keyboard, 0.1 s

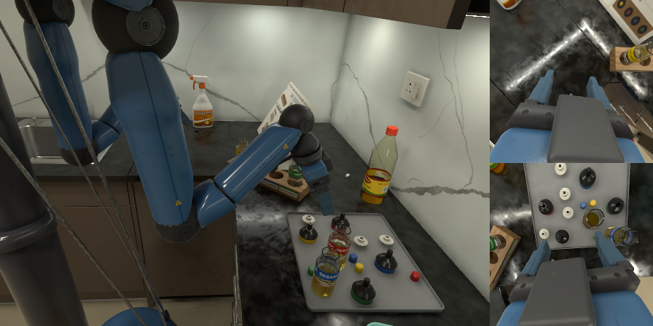R 212 431 620, 40 91 6, 12 1 -99, 90. L -230 430 1117, 44 79 42, 70 0 -72, 66. Base. Camera 616, 2 48 88, 100 -5 0

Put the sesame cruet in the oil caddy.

R> f2 s23 e1
